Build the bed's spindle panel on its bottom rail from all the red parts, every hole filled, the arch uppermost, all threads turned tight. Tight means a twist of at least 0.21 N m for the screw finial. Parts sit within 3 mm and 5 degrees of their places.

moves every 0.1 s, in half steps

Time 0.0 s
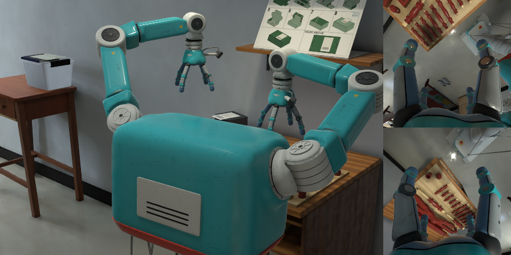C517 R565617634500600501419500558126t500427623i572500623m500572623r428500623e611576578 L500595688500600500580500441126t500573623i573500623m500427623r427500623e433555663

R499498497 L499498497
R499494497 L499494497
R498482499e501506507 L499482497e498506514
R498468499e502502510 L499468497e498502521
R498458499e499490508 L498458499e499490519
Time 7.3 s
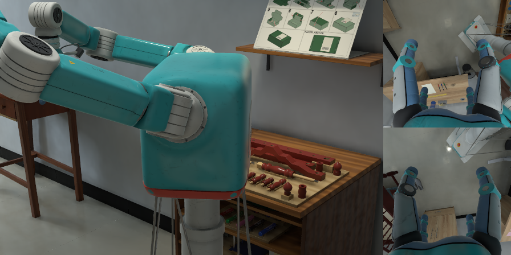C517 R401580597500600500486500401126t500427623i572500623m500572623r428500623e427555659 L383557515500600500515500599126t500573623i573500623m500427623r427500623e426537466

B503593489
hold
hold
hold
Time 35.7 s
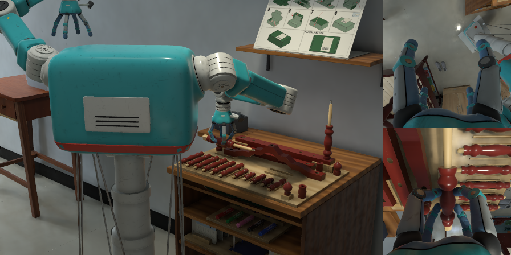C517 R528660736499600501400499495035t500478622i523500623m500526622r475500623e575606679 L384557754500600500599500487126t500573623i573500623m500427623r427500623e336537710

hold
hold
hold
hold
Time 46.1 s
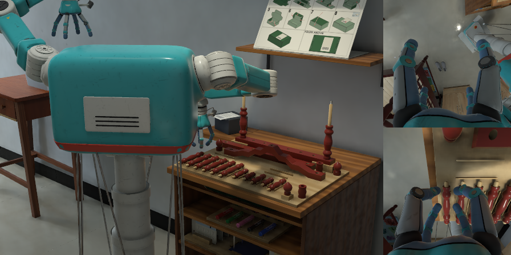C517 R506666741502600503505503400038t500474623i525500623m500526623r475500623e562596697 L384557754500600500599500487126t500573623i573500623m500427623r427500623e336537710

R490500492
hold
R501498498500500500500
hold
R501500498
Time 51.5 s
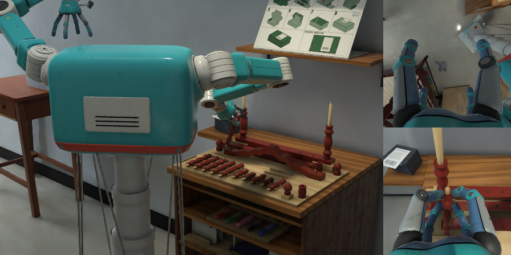C517 R544644757556555562527559424025t500483623i520500623m500521623r480500623e572585691 L384557754500600500599500487126t500573623i573500623m500427623r427500623e336537710

R540476512528500475500
R541478511527500477500
R540480508525500476500
R536480508525500476500
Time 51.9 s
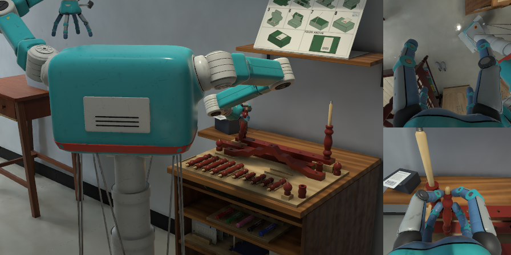C517 R553639760564530571538567436025t500483623i520500623m500521623r480500623e573586690 L384557754500600500599500487126t500573623i573500623m500427623r427500623e336537710

R534482508527500477500i484500493m499485494r512500495
R533484505526498478500t500510495m499485493
R531484504524498480500
R524486504518500484500m499485493
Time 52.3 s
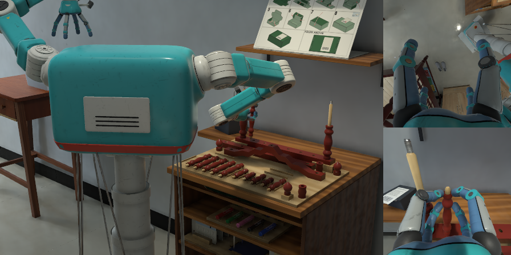C517 R560635761566507574550571449025t500483623i520500623m500521623r480500623e573588689 L384557754500600500599500487126t500573623i573500623m500427623r427500623e336537710

R514490502512500488500m499485494
R507494499507500494500m499485494
R503496499m499485493
Rm499485493
Rm499485493
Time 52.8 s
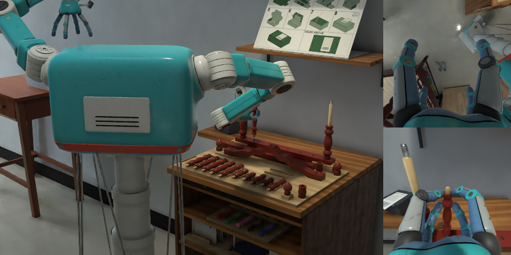C517 R561635762567501574552571452025t500483623i520500623m500521623r480500623e573589689 L384557754500600500599500487126t500573623i573500623m500427623r427500623e336537710

Rm499485493
R499502497m499485493
R499506497m498485493r512499495
R499508497m498485493r512499495
R499508497m498485493r512499495
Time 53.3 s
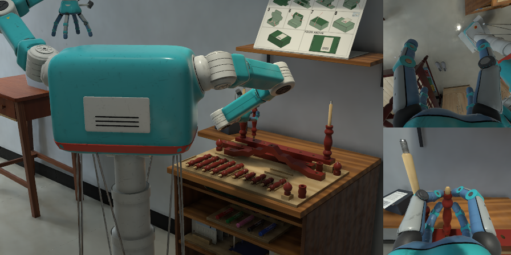C517 R561636762567501574552571452025t500483623i520500623m500521623r480500623e573590689 L384557754500600500599500487126t500573623i573500623m500427623r427500623e336537710

R499508497i484499492m498485493r512499495
R499508497i484499492m498485493r512499495
R501510498i484499492m498485493r512499495
R501508498m498485493r512499495
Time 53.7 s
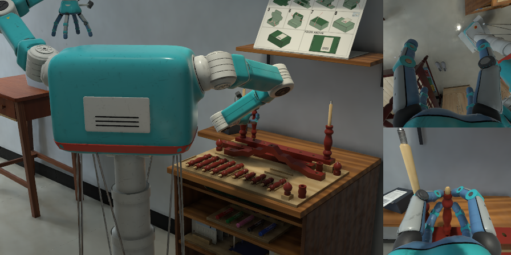C517 R561639761567501574552571452025t500483623i520500623m500521623r480500623e572592690 L384557754500600500599500487126t500573623i573500623m500427623r427500623e336537710

R501508498m498485493r512499495
R499508497m498485493r512499495
R499508497m498485493r512499495
R499506497m498485493r512499495
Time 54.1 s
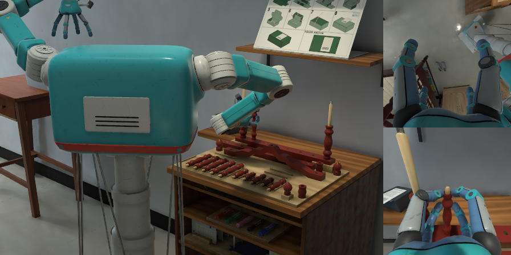C517 R561641761567501574552571452025t500483623i520500623m500521623r480500623e571594690 L384557754500600500599500487126t500573623i573500623m500427623r427500623e336537710

R501504498i484499492m498485493r512499495
Ri484499492m498486493r512499495
Rt500512494i483499491m498484492r514499494
Rt500513493i481499490m498482491r516499493
R501498498500500500500t500515493i479499490m498481491r518499492
Ri479499490m498481491r517499492
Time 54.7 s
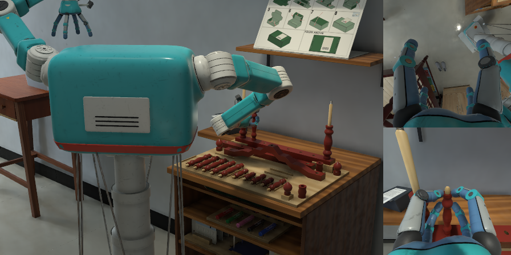C517 R561641761567501574552571452025t500483623i519500623m500521623r480500623e571594690 L384557754500600500599500487126t500573623i573500623m500427623r427500623e336537710

Ri479499489m498481490r517499492
Ri479499489m498481490r517499492
Ri479499489m498481490r517499492
Ri479499489m498481490r517499492
Ri479499489m498481490r517498492
Ri479498489m498481490r517498492
Rt500514493i480498490m498482491r516498493
Rt500507497i490499496m499491496r508499497
Rt500499500i500500501m500500501r500500501
Rt500498500i502500500m500502500r498500500
Rt500497500i502500500m500503500r497500500
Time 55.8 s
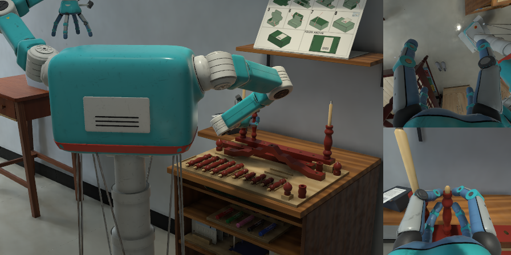C517 R561641761567501574552571452029t500480624i521500624m500522623r479500624e571594690 L384557754500600500599500487126t500573623i573500623m500427623r427500623e336537710

Rt500497499i503500499m500504499r496500499
Rt500493499i505500499m500506499r494500499
Ri505500499m500504500r496500500
Rt500496500i503500500m500501500
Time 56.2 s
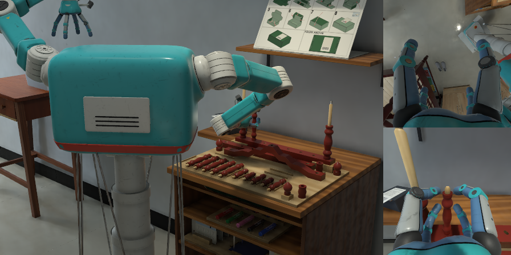C517 R561642761567501574552571452039t500474623i525500623m500527622r474500623e571594690 L384557754500600500599500487126t500573623i573500623m500427623r427500623e336537710

hold
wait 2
Rm500500501
hold
R491496490t500502500i497500499m500498500r503500499
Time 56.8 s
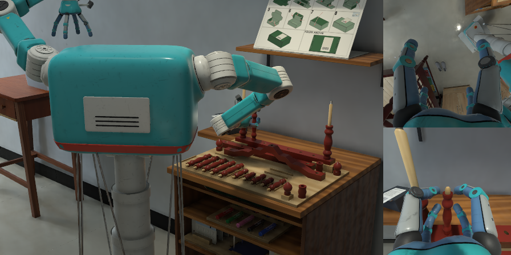C517 R561641761567501574552571452040t500473623i527500623m500527623r473500623e571594690 L384557754500600500599500487126t500573623i573500623m500427623r427500623e336537710

R478496476t500506498i491500497m500492497r509500497
R462498462494500504500t500502500i496500499m500496499r504500499
R449500455486500512500t500499501i502500501m500501501r499500501
R444502457479500519500
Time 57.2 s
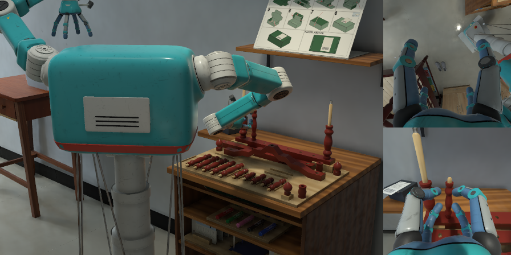C517 R552642753566510574548570448035t500475623i523500622m500523623r477500622e571595689 L384557754500600500599500487126t500573623i573500623m500427623r427500623e336537710

R449504466476502522500m500503501
R454506474473502523500
R455508479472500525500r499500500
R456506480472500525500
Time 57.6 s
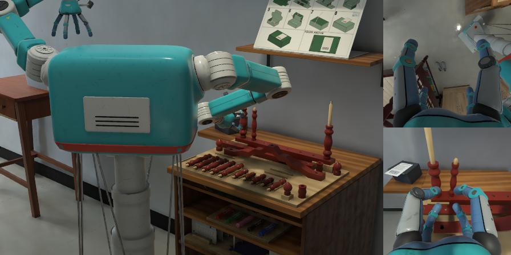C517 R542645748562537569535566433038t500474624i526500623m500525623r475500623e571594690 L384557754500600500599500487126t500573623i573500623m500427623r427500623e336537710

R457506478472500525500
R457508478472500525500
R457508478472500525500
R457508478472500525500
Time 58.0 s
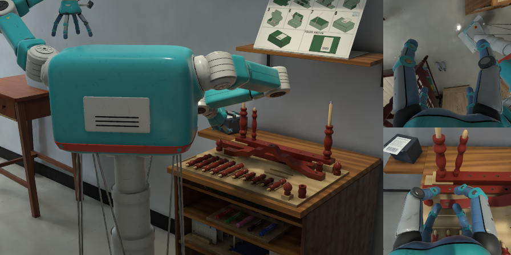C517 R532647743553561559524556421038t500474624i526500623m500525623r475500623e571593691 L384557754500600500599500487126t500573623i573500623m500427623r427500623e336537710

R457508478472500525500
R456510480471500527500
R458510480472500525500
R461510479474500526500
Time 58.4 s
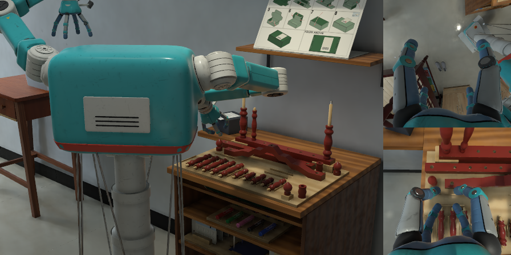C517 R523651739539581544515542410038t500474624i526500623m500525623r475500623e570594691 L384557754500600500599500487126t500573623i573500623m500427623r427500623e336537710

R463512480474502526500
R464514483472502525500
R468518484472500525500
R473522487472500525500
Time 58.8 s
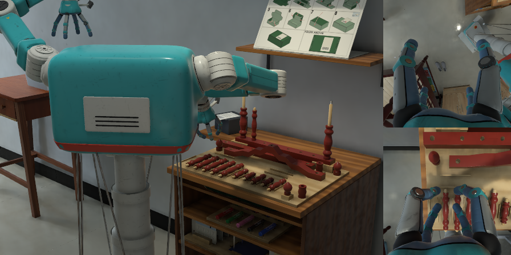C517 R516654735524593528508527404038t500474624i526500623m500525623r475500623e569595691 L384557754500600500599500487126t500573623i573500623m500427623r427500623e336537710

R480528490472500525500
R488534493472500525500
R495538496475500524500
R500534500479500519500
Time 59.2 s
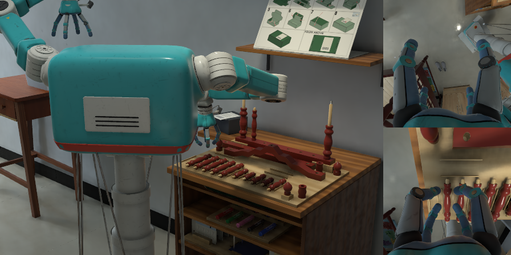C517 R512663733504600506505506400038t500474624i526500623m500525623r475500623e569599690 L384557754500600500599500487126t500573623i573500623m500427623r427500623e336537710

R502526501485500515500
R500514500492500510500
R501504498
hold
R501498498500500500500
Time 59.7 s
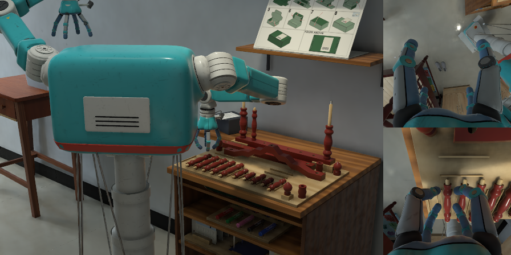C517 R512666733499600500505501400038t500474624i526500623m500525623r475500623e569601689 L384557754500600500599500487126t500573623i573500623m500427623r427500623e336537710

hold
R501506498
R501520498
R501530498501498498500
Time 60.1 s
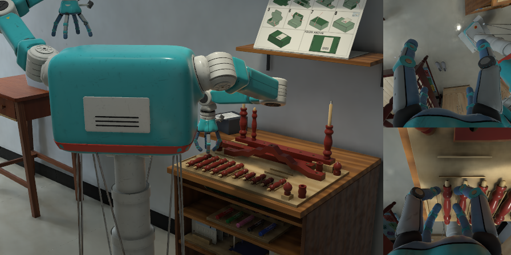C517 R512670733499600500505500400038t500474624i526500623m500525623r475500623e569602688 L384557754500600500599500487126t500573623i573500623m500427623r427500623e336537710

R500532500
R501528498
R501522498
R501514498
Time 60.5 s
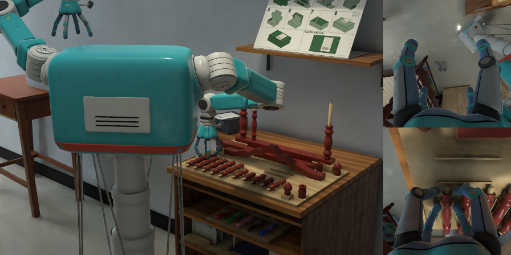C517 R513676734499600500506500400038t500474624i526500623m500525623r475500623e567605688 L384557754500600500599500487126t500573623i573500623m500427623r427500623e336537710

hold
R501502498
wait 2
Rt500506500i495500500m500495500r503500501
hold
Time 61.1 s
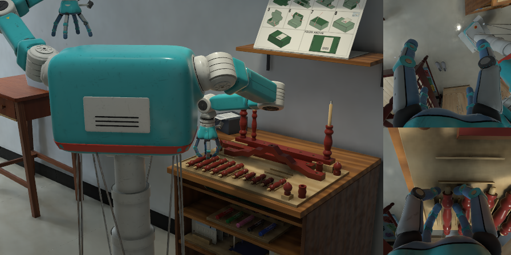C517 R512676734499600501506501400034t500477624i524500623m500524623r476500622e567605688 L384557753500600500599500487126t500573623i573500623m500427623r427500623e336537710

R503500499t500506500i495500500m500495500r503500501
Rt500506500i494500500m500500499r504500501
Rt500502499i499500499m500500499r505500500
Ri499500499r505500500
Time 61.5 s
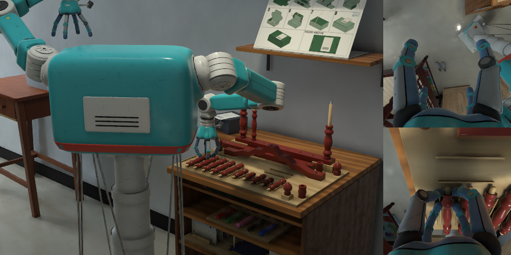C517 R512676734499600501506501400030t500481624i522500624m500524623r478500623e567605688 L384557753500600500599500487126t500573623i573500623m500427623r427500623e336537710

Rt500500499i500500499r506500500
Rt500502499i498500499m500499499r501500499
Rt500507498i490500497m500491497r508500497
Rt500512495i482500493m500484494r515500493
Rt500514493i478500489m500480491r520500490
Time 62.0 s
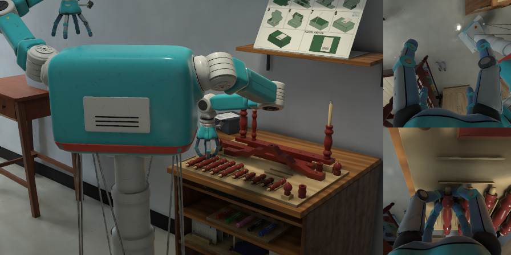C517 R512676734499600501506501400026t500483623i520500623m500522622r480500622e567605688 L384557754500600500599500487126t500573623i573500623m500427623r427500623e336537710

Rr519500491
R501498498i480500490m500483492
R501494498
R501488498t500511495i483500492m500486494r515500493
R501478498t500508496i486500493m500489495r512500495
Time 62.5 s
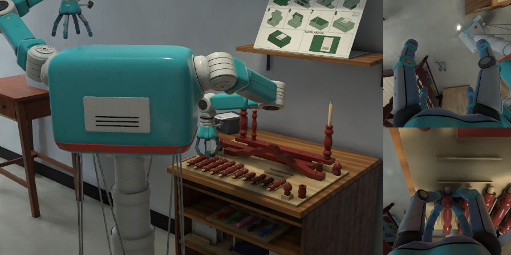C517 R512675733499600500506500400025t500483623i520500623m500521622r481500622e567605688 L384557754500600500599500487126t500573623i573500623m500427623r427500623e336537710

R500466500
R500454500t500509496i486500494
R500448500
R501452498
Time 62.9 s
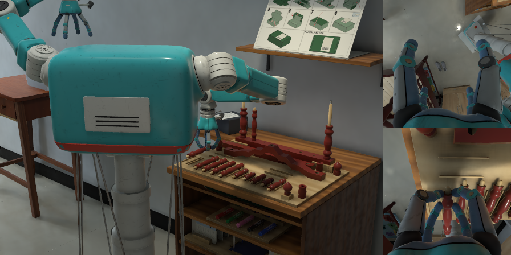C517 R513665734499600501506501400026t500483623i520500623m500521622r481500622e569601689 L384557754500600500599500487126t500573623i573500623m500427623r427500623e336537710

R501464498
hold
R498494499
hold
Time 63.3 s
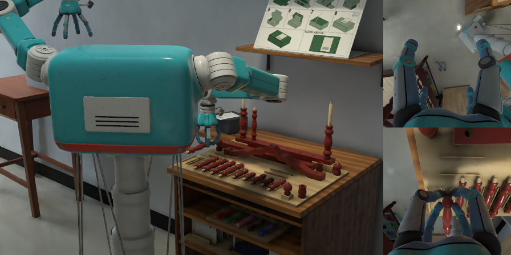C517 R513662734499600501506501400026t500483623i520500623m500521622r481500622e570599689 L384557754500600500599500487126t500573623i573500623m500427623r427500623e336537710

hold
R513490505504500495500
R526482511511500489500
R539474516518500484500
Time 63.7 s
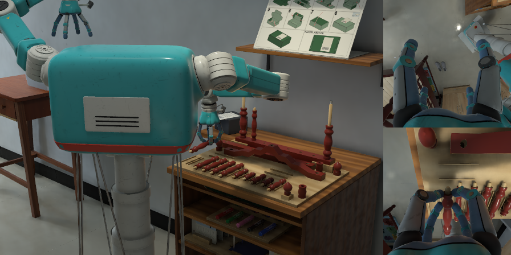C517 R516660736505600506506506400026t500483623i520500623m500521622r481500622e571597689 L384557754500600500599500487126t500573623i573500623m500427623r427500623e336537710

R548470520523500481500
R555466525526500478500
R556464526527500477500
R556464526525502476500
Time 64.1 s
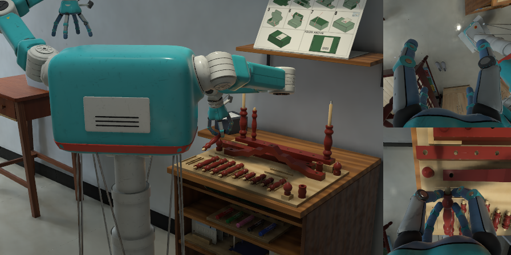C517 R529653742521595525508524403026t500483623i520500623m500521622r481500622e575591686 L384557754500600500599500487126t500573623i573500623m500427623r427500623e336537710

R557466524525502476500
R554468522527500477500
R552468522527498477500
R551468519527500477500
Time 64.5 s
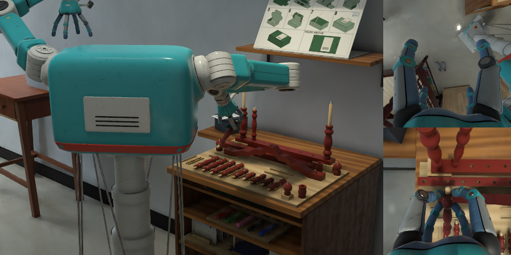C517 R541646747537583542513540409026t500483623i520500623m500521622r481500622e579587684 L384557754500600500599500487126t500573623i573500623m500427623r427500623e336537710

R551470517527500477500i485499493m501488495r512499495
R548474514525500476500
R548476514525500476500i485499493m501488495r512499495
R545476512527500477500i485499493m501488495r512499495
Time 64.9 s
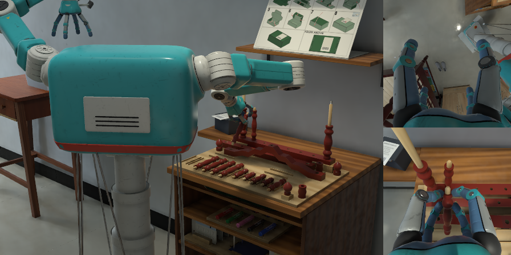C517 R552641751550565557522554419026t500483623i520500623m500521622r480500622e582586680 L384557754500600500599500487126t500573623i573500623m500427623r427500623e336537710

R543478511527500477500i485499493m501488495r512499495
R540480508527500477500i485499493m501488495r512499495
R539484505527500477500i486499493m501488495r512499495
R538486503527500477500i486499493m501488495r512499495
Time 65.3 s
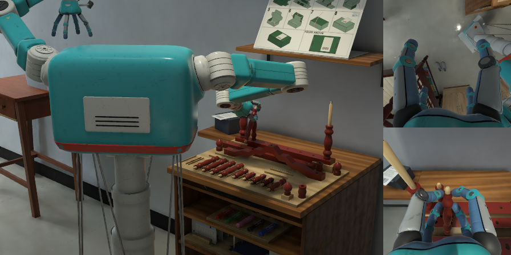C517 R560637753559546567530564429026t500483623i520500623m500521622r480500622e583586677 L384557754500600500599500487126t500573623i573500623m500427623r427500623e336537710

R535488499525502476500i486499494m502488495r512499495
R532492496525502476500i486499494m502488495r512499495
R530496495527500477500i486499494m502488495r512499495
R526496494526500478500i486499494m502488495r512498495
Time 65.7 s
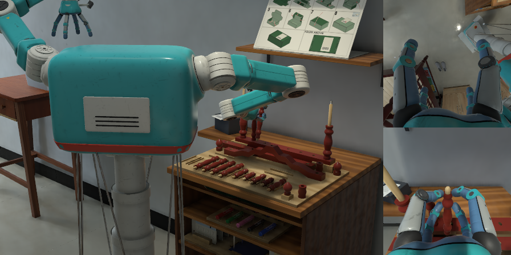C517 R567635753566521573542570442026t500483623i520500623m500521622r480500622e584590675 L384557754500600500599500487126t500573623i573500623m500427623r427500623e336537710

R525496493524500480500i485498494m502488495r512498495
R519496495518500484500i485498494m502488495r512498495
R512498496512500488500i485498493m502488495r512498495
R505496498i485498493m502488495r512498495
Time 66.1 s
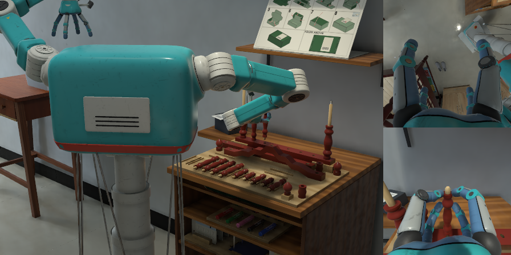C517 R572635752567502574551571452026t500483623i520500623m500521622r480500622e583593674 L384557754500600500599500487126t500573623i573500623m500427623r427500623e336537710

R503498499503500499500i485498493m502488495r512498495
Ri485498493m502488495r512498495
Ri485498493m502488495r512498495
R499498497i485498493m502488495r512498495
R499502497i485498493m502488495r512498495
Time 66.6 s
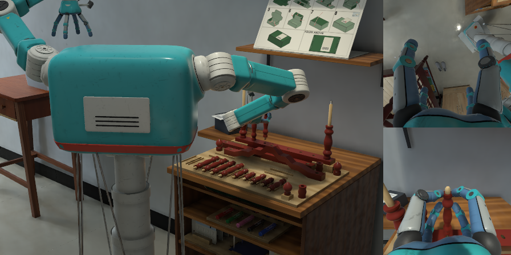C517 R572635752567502574551572452026t500483623i520500623m500521622r480500622e583594674 L384557754500600500599500487126t500573623i573500623m500427623r427500623e336537710

R499506497i485498493m502488495r512498495
R499508497i485498493m502488495r511498495
R497508497501500498500i485498493m502488495r511498495
R499508497i485498493m502489495r511498495
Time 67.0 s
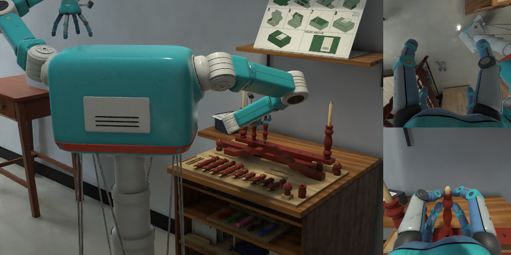C517 R572637752567501574551572452026t500483623i520500623m500521622r480500622e583595675 L384557754500600500599500487126t500573623i573500623m500427623r427500623e336537710

R499508497i485498493m502489495r511498495
R501508498i485498493m502489495r511498495
R501508498i485498493m502489495r511498495
R499508497i485498493m502489495r511498495
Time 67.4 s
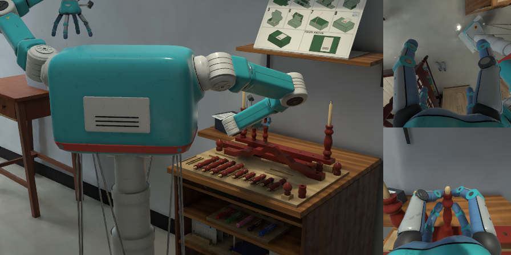C517 R572640752567501574551571452026t500483623i520500623m500521622r480500622e582597675 L384557754500600500599500487126t500573623i573500623m500427623r427500623e336537710

R498508499i485498493m502489496r511498496
R500508500i485498493m502489496r511498496
R501506498i485498493m502489496r511498496
R499502497i485498493m502489495r511498495
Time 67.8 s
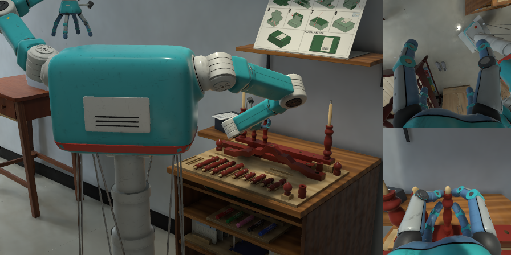C517 R572641752567501574551572453026t500483623i520500623m500521622r480500623e581598675 L384557754500600500599500487126t500573623i573500623m500427623r427500623e336537710

R499500497i485498493m502489495r511498495
Ri485498493m502489495r511498495
Rt500511495i483498492m502487495r513498495
Rt500509496i486498494m502489496r511498496
Rt500503499i495499499m501496499r504499499
Rt500499500i501500500m500501500r499500500
Rt500498500i502500500m500502500r498500500
Rt500497500i503500500m500503500r497500500
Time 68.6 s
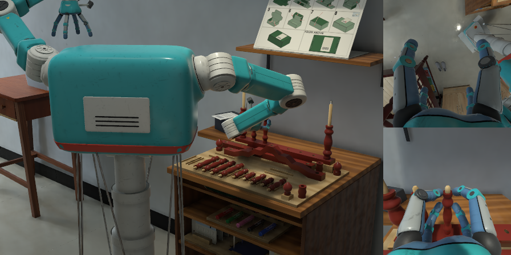C517 R572642752567501574551572452030t500480623i523500624m500523622r479500623e581598675 L384557754500600500599500487126t500573623i573500623m500427623r427500623e336537710

Rt500496500i504500500m500504500r496500500
Rt500492499i506500499m500506500r494500500
Rt500494500i504500500m500504501
Ri502500500m500501501
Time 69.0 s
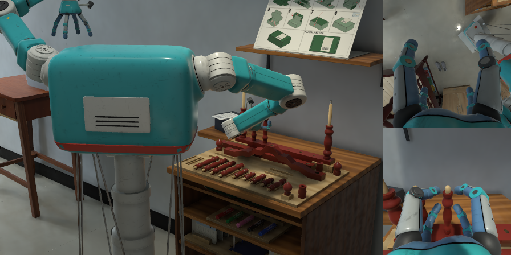C517 R572642752567501574551571452041t500473623i527500623m500528623r474500623e581598675 L384557754500600500599500487126t500573623i573500623m500427623r427500623e336537710

hold
Rm500499500
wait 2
R487496484t500503499i496500499m500496499r504500499
R470494468499500502500t500507498i491500497m500491497r509500497
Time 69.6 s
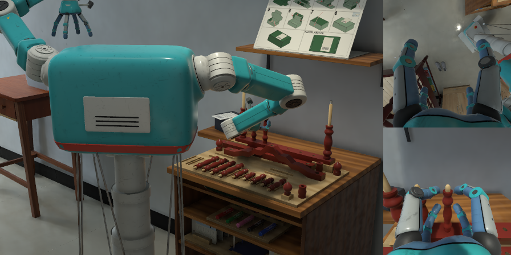C517 R570642750567501574551572452039t500474623i526500623m500526623r474500623e581598675 L384557754500600500599500487126t500573623i573500623m500427623r427500623e336537710

R453496457492500508500t500503499i496500499m500497499r503500499
R442498456483500515500t500499501i501500501m500502501r499500501
R444502464476500520500t500497501r496500502
R450506475473500523500e499492508
